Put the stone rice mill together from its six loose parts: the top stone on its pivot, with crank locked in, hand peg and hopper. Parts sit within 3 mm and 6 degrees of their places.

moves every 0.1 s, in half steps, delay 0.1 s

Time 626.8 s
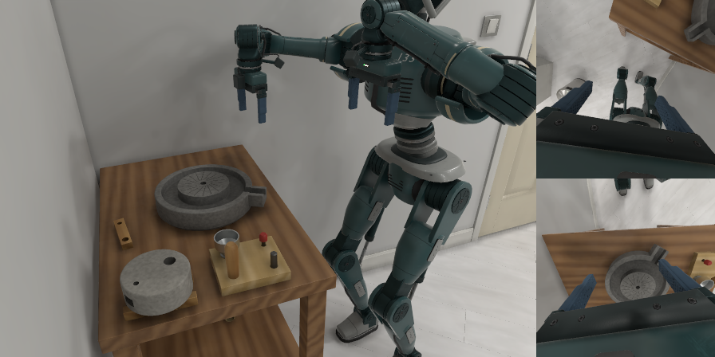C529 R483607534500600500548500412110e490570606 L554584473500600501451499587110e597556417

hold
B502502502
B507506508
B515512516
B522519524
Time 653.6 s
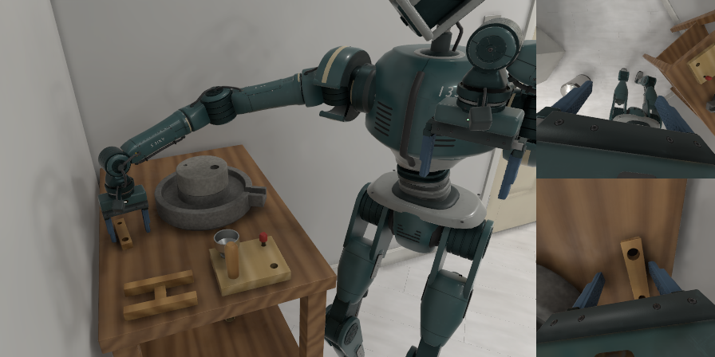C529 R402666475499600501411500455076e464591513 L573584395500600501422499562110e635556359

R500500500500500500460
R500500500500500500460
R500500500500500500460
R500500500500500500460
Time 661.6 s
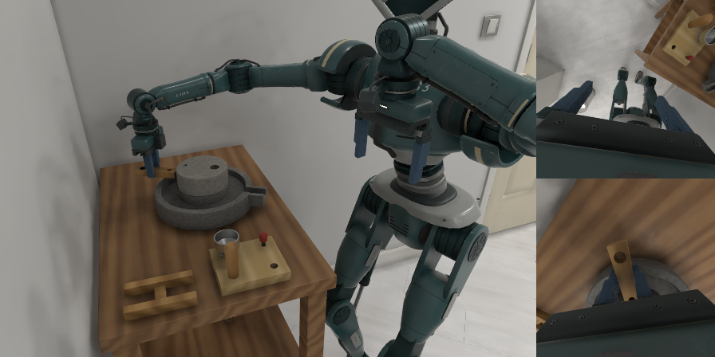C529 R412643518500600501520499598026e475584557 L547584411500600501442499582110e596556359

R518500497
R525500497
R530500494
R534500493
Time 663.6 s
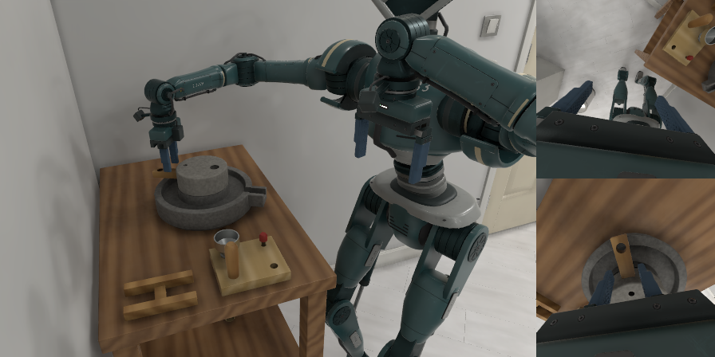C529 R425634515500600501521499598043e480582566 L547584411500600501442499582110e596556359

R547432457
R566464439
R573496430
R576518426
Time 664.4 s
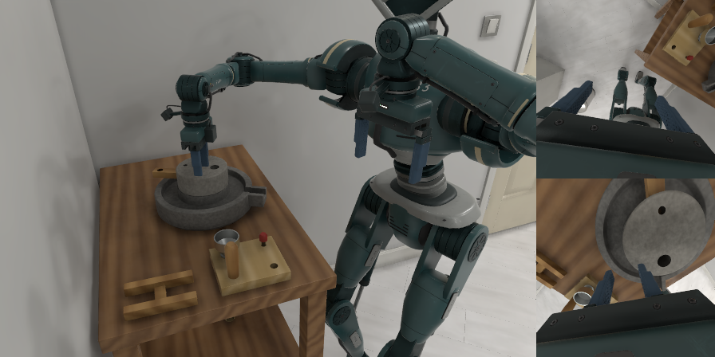C529 R453628489499600501520499598043e476580560 L547584411500600501442499582110e596556359

R575528429
R576528426e481512443
R576528426e482512434
R575526429e485516426
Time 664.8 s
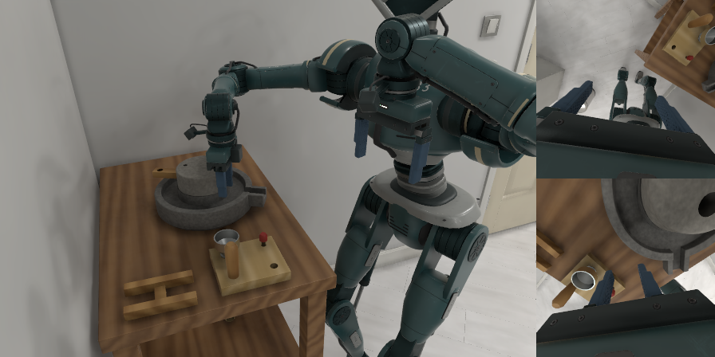C529 R469634472499600501520500598043e472584549 L547584411500600501442499582110e596556359

R575528429e489520425
R571530430
R563534438
R546538453
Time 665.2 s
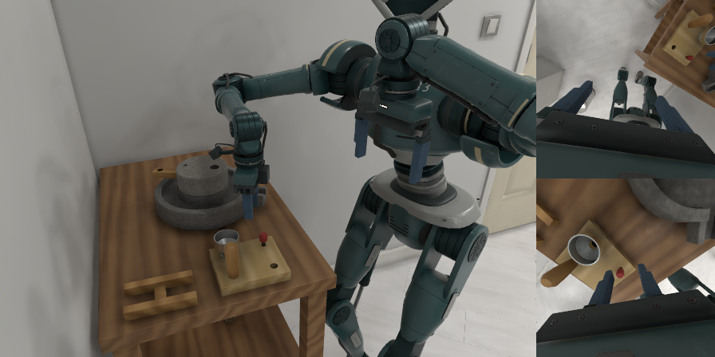C529 R485640457499600500520500598043e470588532 L547584411500600501442499582110e596556360

R526542474
R511534489
R503516497
hold
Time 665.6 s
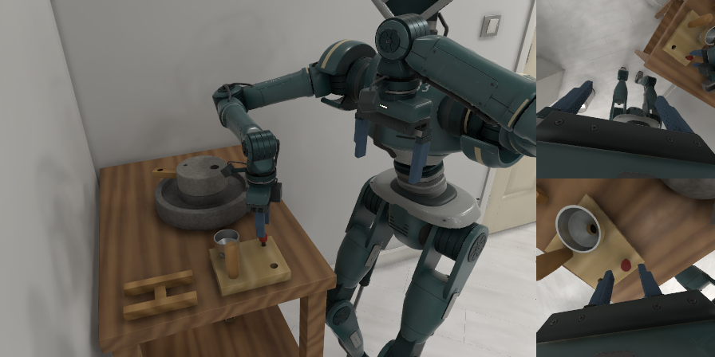C529 R490648452499600500520500598043e470592524 L547584411500600501442499582110e596556359

hold
hold
R499514503
R499530503
R501536502
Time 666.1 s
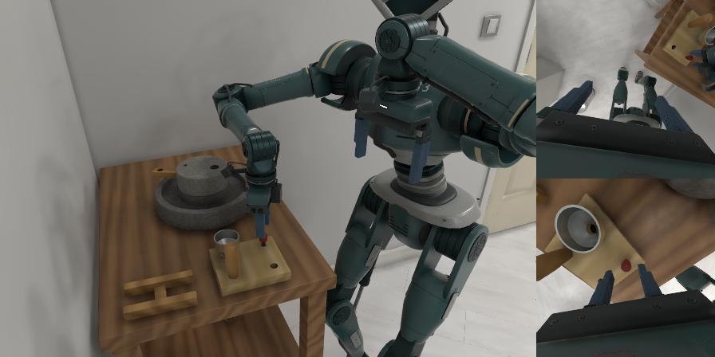C529 R490649452499600500520500598043e471593524 L547584411500600501442499582110e596556360

R500530500
R500516500
R500506500
hold
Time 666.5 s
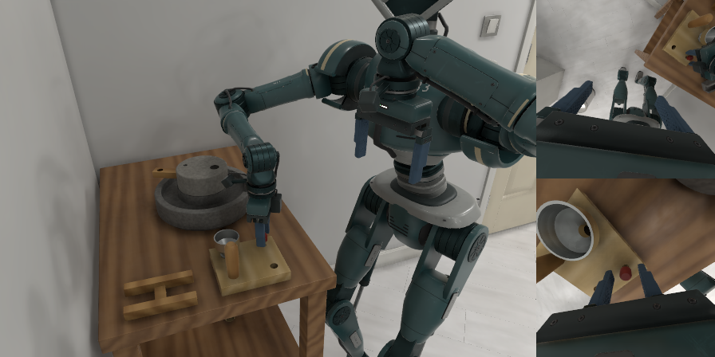C529 R490655452499600500520500598043e471596525 L547584411500600501442499582110e596556359

R500500500500500500460
R500500500500500500460
R500500500500500500460
R500500500500500500467
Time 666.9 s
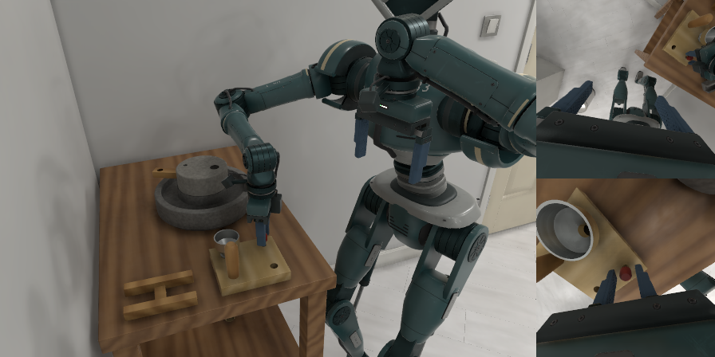C529 R490655452499600500520500598029e471596525 L547584411500600501442499582110e596556359

hold
hold
R500496500
R500478500
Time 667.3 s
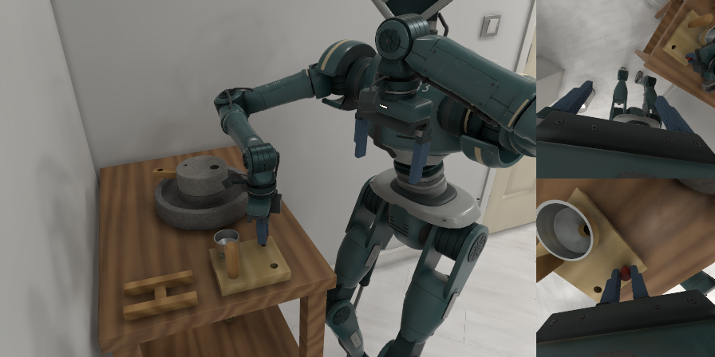C529 R490655452499600500520500598018e471596525 L547584411500600501442499582110e596556359

R501456502
R499438503
R494424507
R482414520
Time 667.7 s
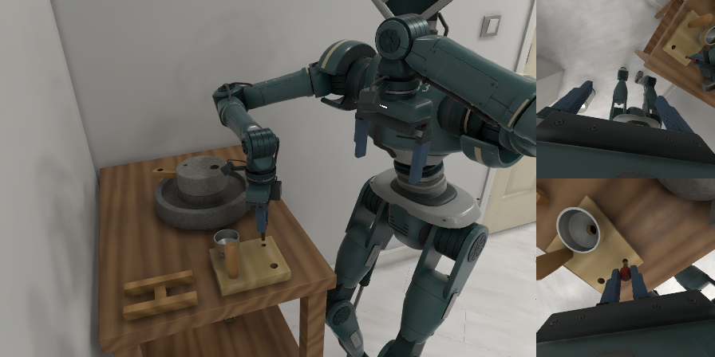C529 R490645452499600500520500598018e470592525 L547584411500600501442499582110e596556360

R467412537
R451426554
R440446570
R432464577e510474584
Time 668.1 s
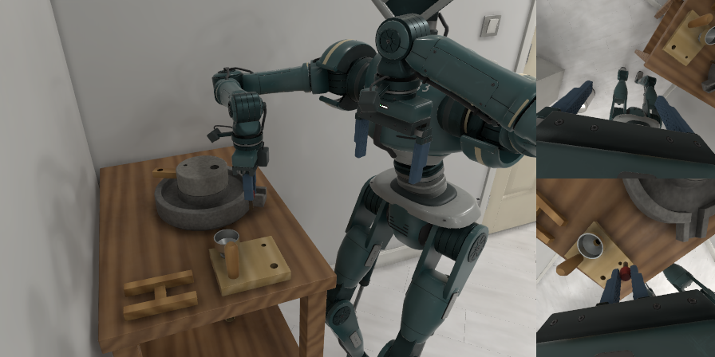C529 R481627462499600500520501598018e469584533 L547584411500600501442499582110e596556359

R427476581e516480584
R424482580e521486578
R425484582
R425482582
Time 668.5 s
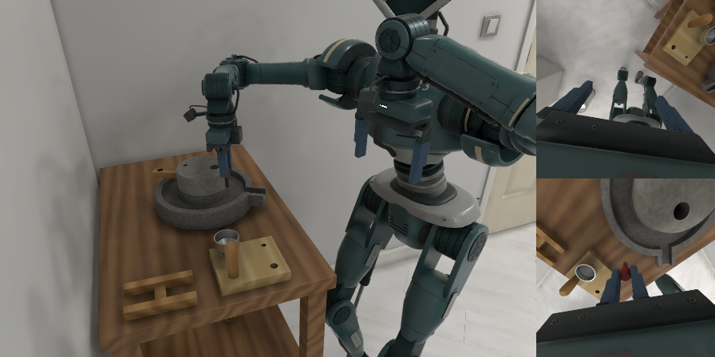C529 R466622480500600500520500598018e473580551 L547584411500600501442499582110e596556359

R427482581
R425482582
R424482580
R426484579
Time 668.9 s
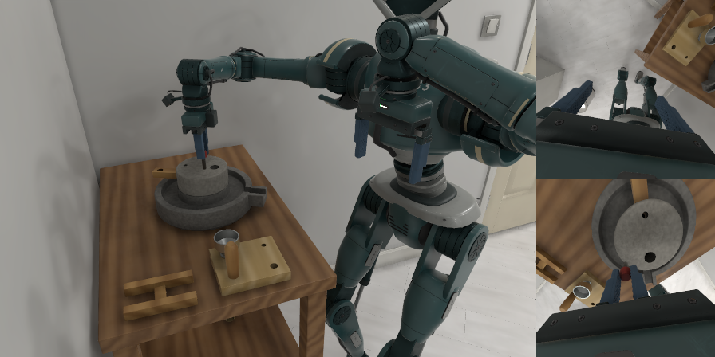C529 R450618498500600500520500598018e478578564 L547584411500600501442499582110e596556359

R431488575
R448508558
R466528538
R483532517
